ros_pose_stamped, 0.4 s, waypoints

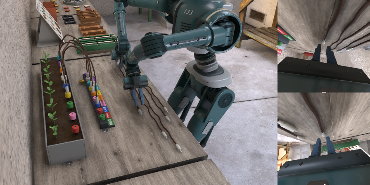R 346 -336 41, -4 -71 -70, 100 -6 0, 19. L 379 150 42, 3 71 -70, -100 5 0, 19. Base. Camera 729 1196 744, -27 -82 -51, -95 31 0
right_pose: {position: {x: 0.3462, y: -0.3359, z: 0.0411}, orientation: {x: 0.673, y: 0.632, z: -0.281, w: 0.264}}
right_gripper: {position: 0.0186}
left_pose: {position: {x: 0.3793, y: 0.1503, z: 0.0420}, orientation: {x: -0.637, y: 0.668, z: 0.266, w: 0.279}}
left_gripper: {position: 0.0186}
base: {forward: 0.0000, left: 0.0000, turn_left: 0.000}

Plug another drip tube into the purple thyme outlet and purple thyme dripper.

right_pose: {position: {x: 0.3468, y: -0.3532, z: 0.0128}, orientation: {x: 0.675, y: 0.629, z: -0.282, w: 0.262}}
left_pose: {position: {x: 0.3822, y: 0.1683, z: 0.0132}, orientation: {x: -0.631, y: 0.673, z: 0.264, w: 0.281}}
base: {forward: -0.0001, left: 0.0000, turn_left: 0.000}
